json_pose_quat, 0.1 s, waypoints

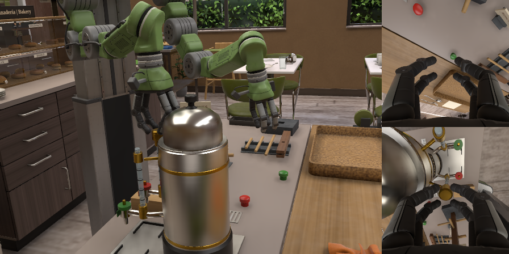R 552 -295 1051, 5 0 -100, -94 -34 -5, 19, tips 18 -18 147, 18 17 146, -18 17 147, -18 -17 146. L 590 115 960, 10 14 -98, -82 57 0, 34, tips 19 25 147, 18 -25 146, -18 -25 147, -18 25 147. Base. Camera 1271 -882 1331, -68 67 -29, 71 70 -5
{"right": {"position": [0.552, -0.295, 1.051], "rotation": [0.014, -0.817, 0.576, -0.020], "gripper": 0.019, "thumb": [0.018, -0.018, 0.147], "index": [0.018, 0.017, 0.146], "middle": [-0.018, 0.017, 0.147], "ring": [-0.018, -0.017, 0.146]}, "left": {"position": [0.590, 0.115, 0.960], "rotation": [0.077, -0.460, 0.884, 0.041], "gripper": 0.034, "thumb": [0.019, 0.025, 0.147], "index": [0.018, -0.025, 0.146], "middle": [-0.018, -0.025, 0.147], "ring": [-0.018, 0.025, 0.147]}, "base": [0.000, 0.000, 0.000]}

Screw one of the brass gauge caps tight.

{"right": {"position": [0.552, -0.295, 1.045], "rotation": [0.004, -0.985, 0.168, -0.026], "index": [0.018, 0.018, 0.146], "ring": [-0.018, -0.018, 0.146]}, "left": {"rotation": [0.078, -0.460, 0.884, 0.040], "gripper": 0.033}}
